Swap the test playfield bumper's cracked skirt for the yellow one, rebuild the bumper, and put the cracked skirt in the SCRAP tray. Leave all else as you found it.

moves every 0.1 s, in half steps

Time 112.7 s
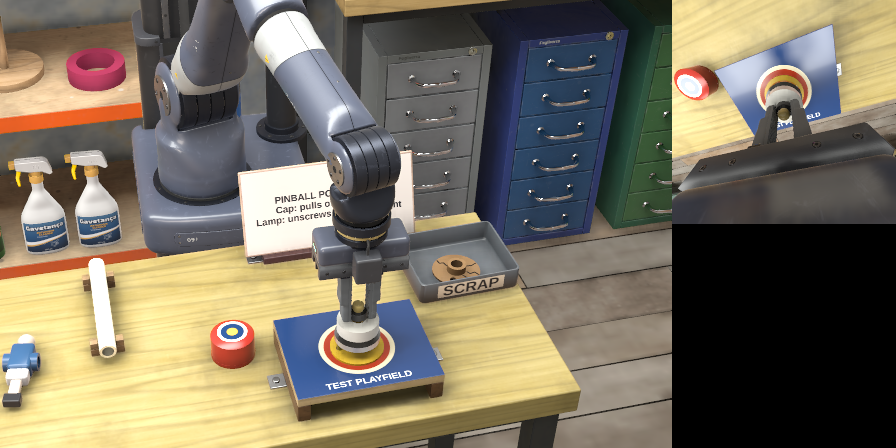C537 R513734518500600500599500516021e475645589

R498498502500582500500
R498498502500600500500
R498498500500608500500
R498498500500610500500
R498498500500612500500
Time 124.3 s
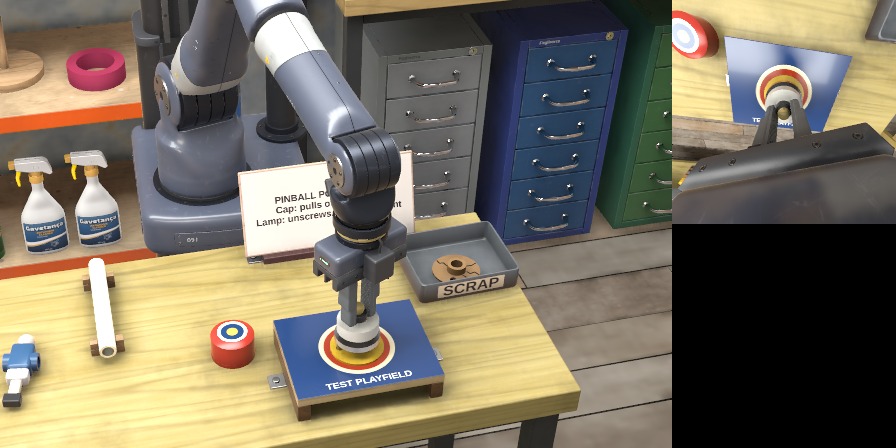C537 R513735518500600500578500563021e476645588

hold
hold
hold
R498498500500496500500
R498498500500480500500
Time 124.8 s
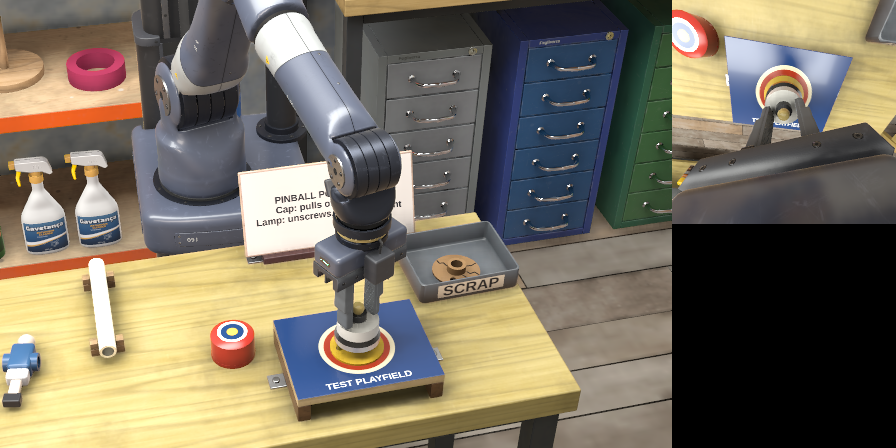C537 R513735518500600500576500565033e476645588

R498498500500460500500
R498498502500430500500
R498498502500404498500
R498498502500394498500
R498498500500392500500
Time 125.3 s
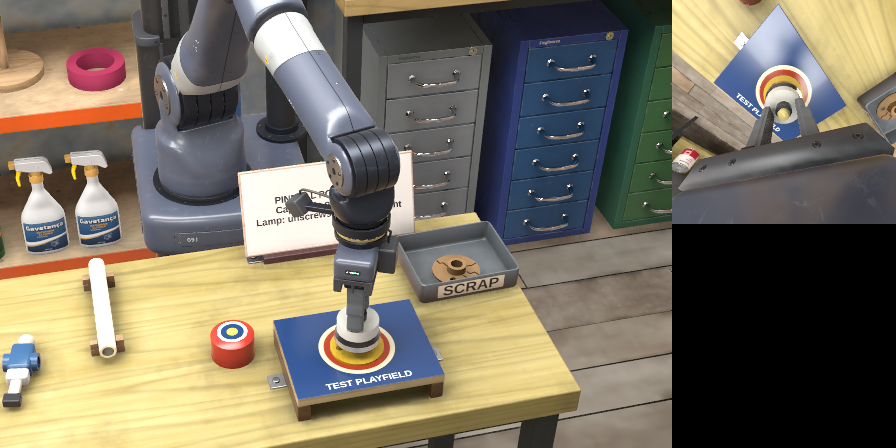C537 R513735519500600500507500600033e475645589

R498498500500392500500
R498498500500390500500
R498498502500390500500
R498498502500392500500
R498498502500390500500
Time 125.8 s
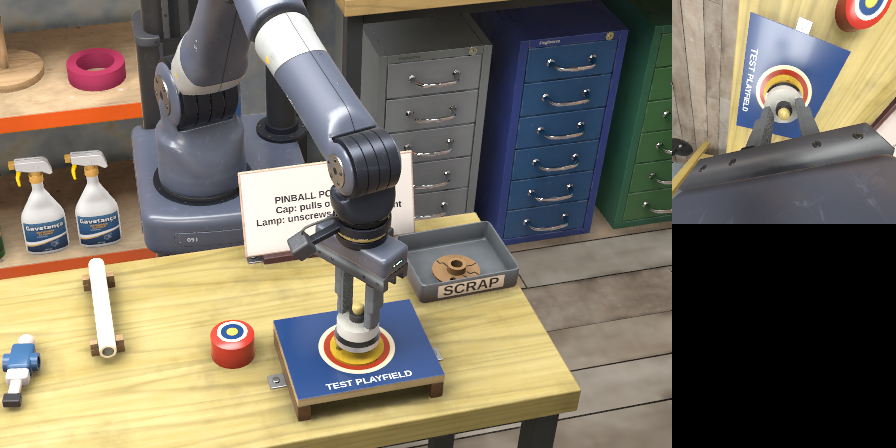C537 R513735519500600500425500566033e476645588

R498498500500390500500
R498498500500390500500
R498498502500390500500
R498498502500390500500
R498498502500396500500
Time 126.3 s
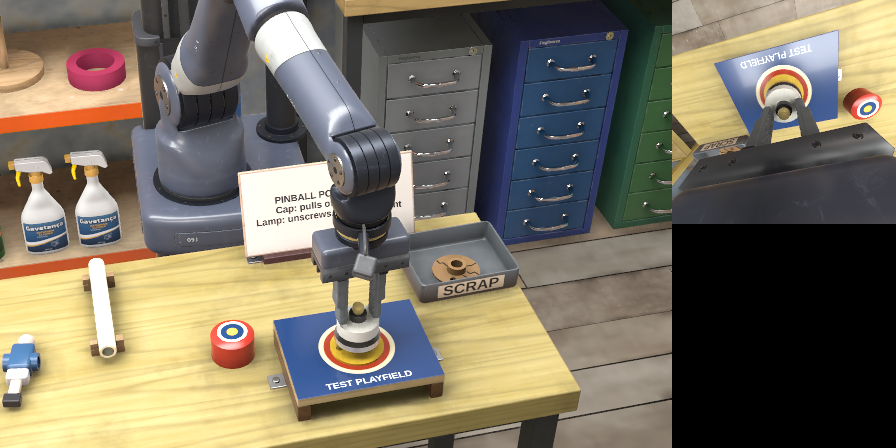C537 R513735519500600500409500459033e476645589

R498498500502416500500
R498498500502446500500
R498500500500472500500
hold
hold
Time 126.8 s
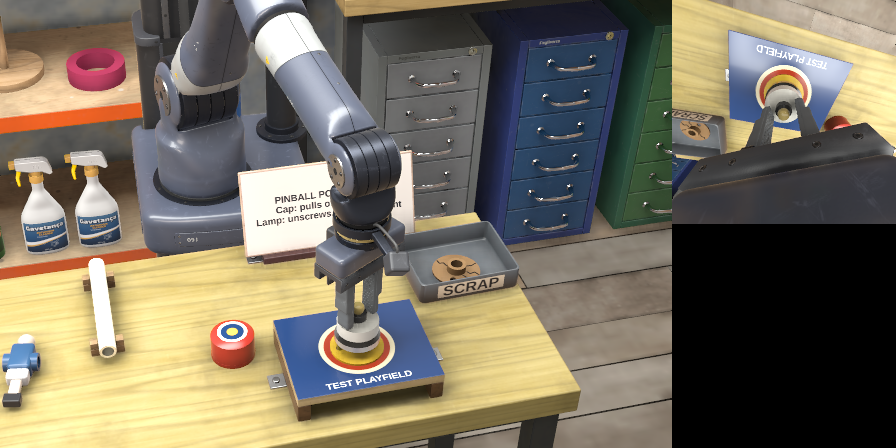C537 R513735518500600500429500430033e476645588

R500498502500502498467
hold
R498498502500500500500
hold
hold
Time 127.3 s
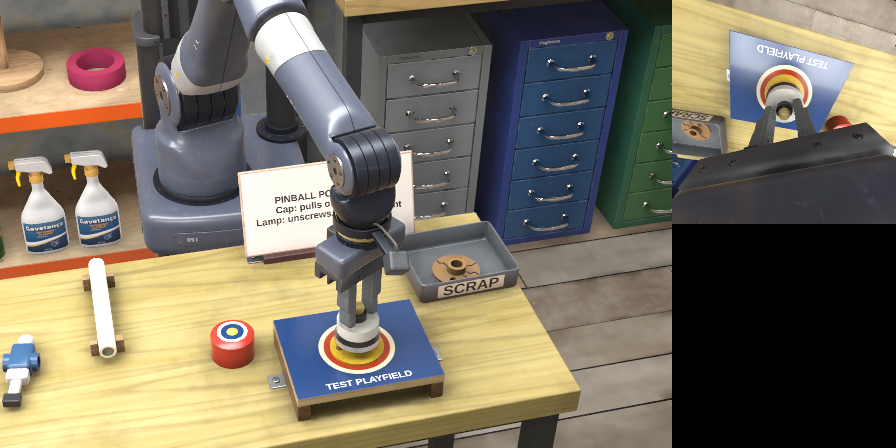C537 R514735519500600500428500430024e476645588

hold
hold
hold
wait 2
R498498502500518500500
R498500502500542500500
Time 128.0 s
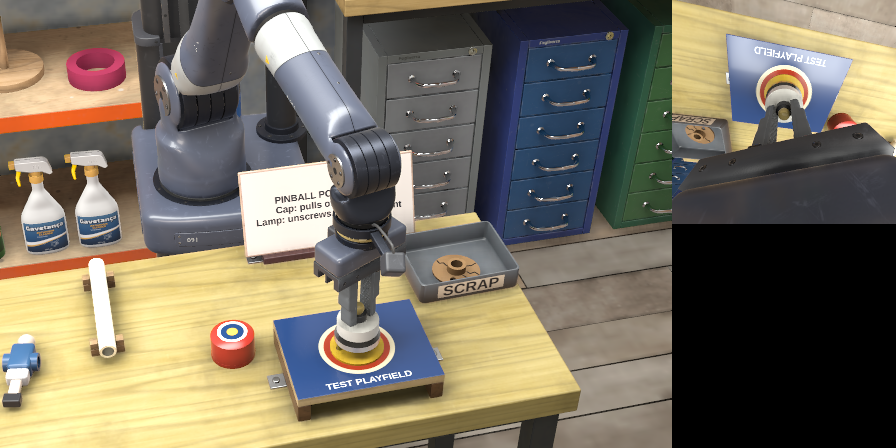C537 R513735518500600500422500438021e476645588

R498500502500570500500
R498500502500594500500
R498500502500606500500
R498500502500610500500
R498500502500610500500
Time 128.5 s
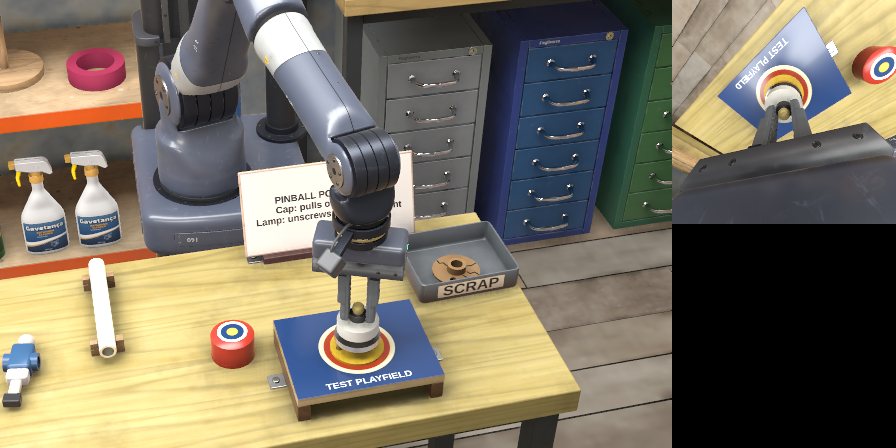C537 R513735518500600500403500524021e475645588

R498500502500608500500
R498500502500610500500
R498498500500492500500
hold
hold
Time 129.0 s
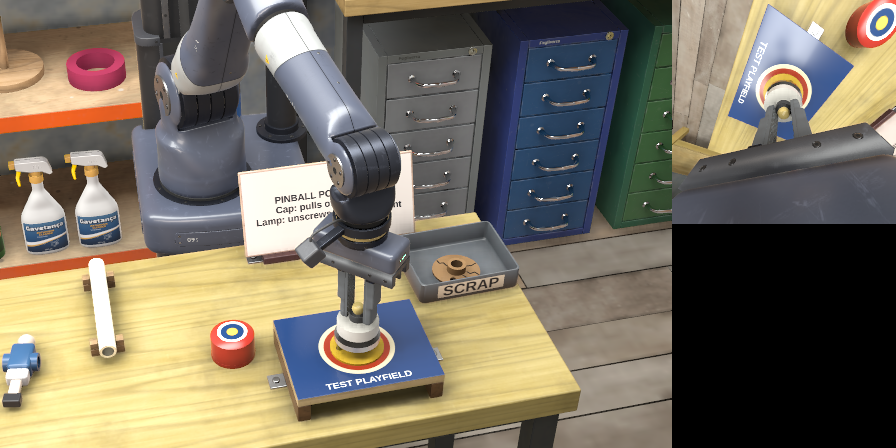C537 R514735519500600500413500549021e476645588

hold
hold
R498498500500524500500
R498498498500550500500
R498498498500556500500
R496498500498552500500
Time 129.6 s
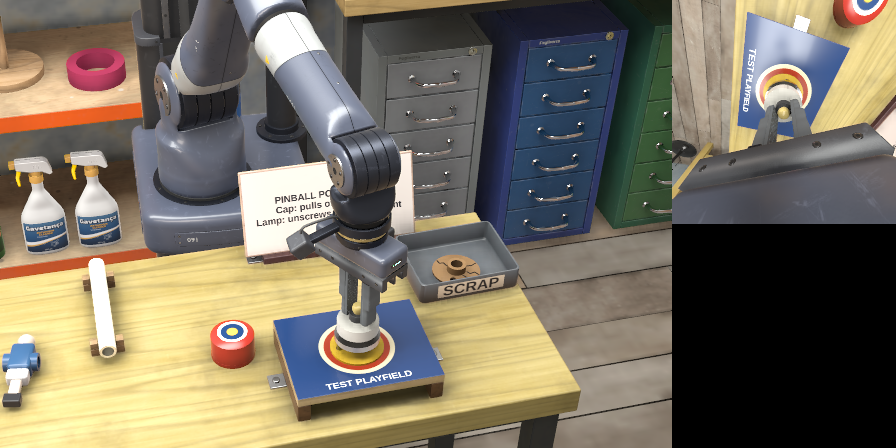C537 R514735519500600500430500572021e476645588

R496498500498546500500
R498498500500538500500
R498498500500522500500
R498498500500510500500
hold
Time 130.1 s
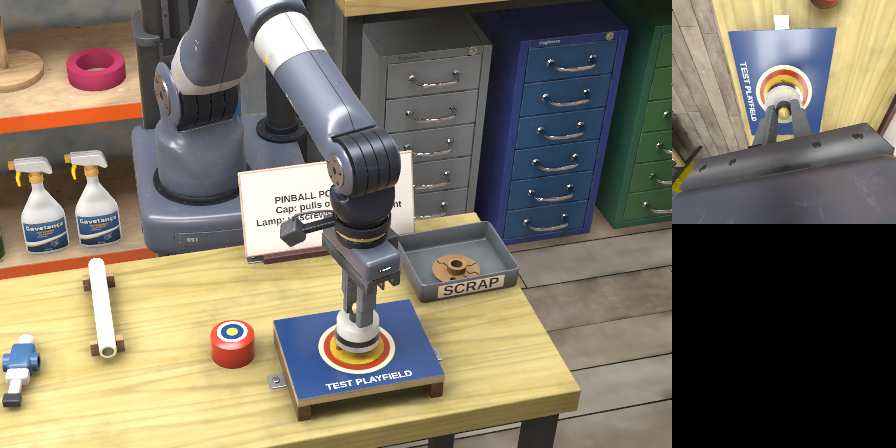C537 R513735518500600500451500587021e476645588

hold
R498498502500502500517
hold
hold
hold
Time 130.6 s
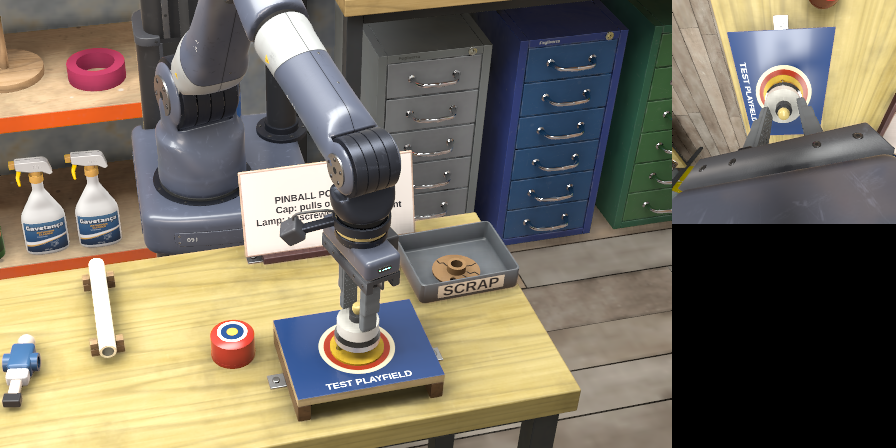C537 R513735519500600500452500588038e476645589

R498492500500500498540
R498478500
R494464503500502500500
R490458503500504500500
R470466505500508500500
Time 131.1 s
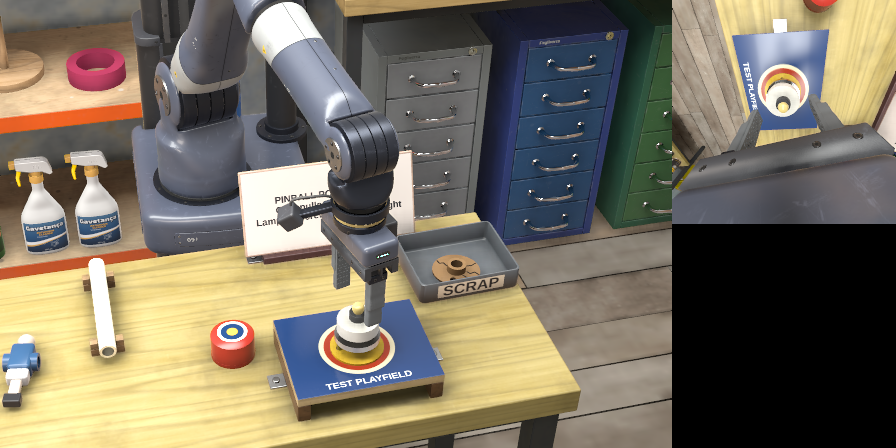C537 R513728519500600500453500588074e474643590

R439484511500514500500
R415504514500520500500
R403518515500520500500
R399528514500518500500
R399536514500518500500
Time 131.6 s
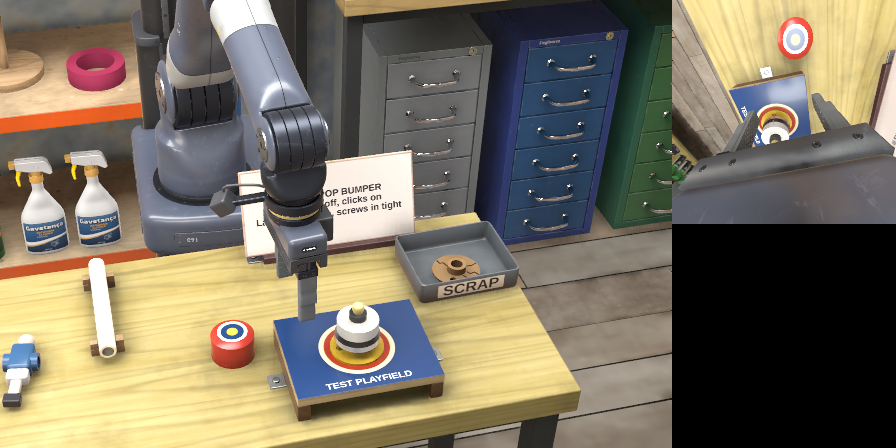C537 R491730522501600500468500595078e464638596

R407542515500520502500
R421544513500518502500
R443538509500514500500
R470528505500510500500
R488518503498506500500
